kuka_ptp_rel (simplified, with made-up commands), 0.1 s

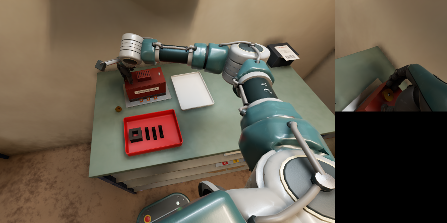R joints 74 37 -82 94 47 -66 55, 632 -73 118, 0 0 -100, 99 14 0, 38, tips 14 20 124, 24 72 125, 6 73 125, -9 40 61, -21 39 56. Torso joints 778. Base. Head -24 57. Camera 118 -33 606, 49 -22 -84, -41 -91 0

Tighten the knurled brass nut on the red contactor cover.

PTP_REL {A1 -0.01, A2 0.05, A3 0.02, A4 0.04, A5 0.00, A6 0.01, A7 -0.01}
GRIP(37.3)
SET_little({little_x 0.4, little_y -0.8, little_z 1.1})
SET_base({forward 0.0, left 0.0, turn_left 0.04})
